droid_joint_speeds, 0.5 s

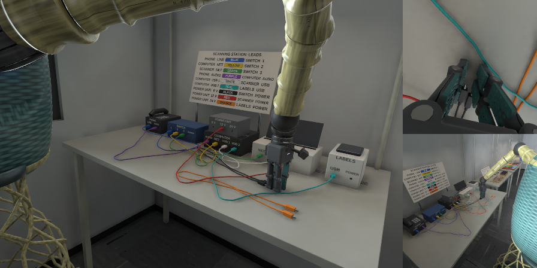R joints 118 51 22 97 -73 -44 125, 707 -487 798, 1 0 -100, -99 12 -1, 19. Torso joints 684. Base. Camera -67 -806 1188, 73 62 -27, 66 -75 4

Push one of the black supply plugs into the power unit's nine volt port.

[-0.01, 0.00, 0.00, -0.01, 0.01, 0.00, -0.01, 1.00, 0.000, 0.000, 0.000, 0.000]
